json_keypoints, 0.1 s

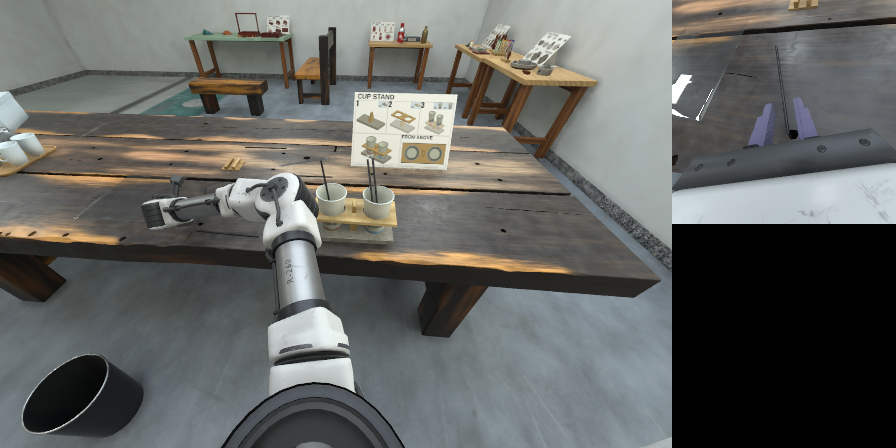R 949 305 55, 82 4 -57, 5 -100 -1, 27. Base. Camera 251 -18 562, 71 -15 -68, -21 -98 0
{"arm": {"points": [850.9, 300.4, 123.7, 948.0, 328.6, 55.0, 950.1, 281.8, 54.8]}, "base": [0.0, 0.0, 0.000]}

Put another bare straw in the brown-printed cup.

{"arm": {"points": [865.7, 303.7, 105.3, 962.9, 332.0, 36.6, 965.0, 285.2, 36.4]}, "base": [0.0, 0.2, 0.000]}
